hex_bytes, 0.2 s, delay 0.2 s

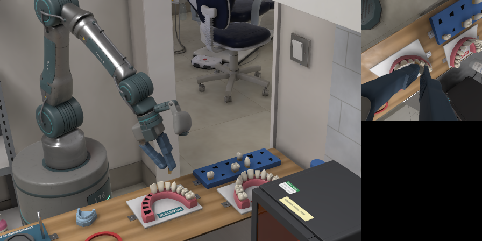R -70 855 1380, 34 92 -21, 87 -39 -29, 7. Camera 958, -2 46 89, 100 4 0

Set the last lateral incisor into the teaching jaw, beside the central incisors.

72473F86E7BC81A89FFEC
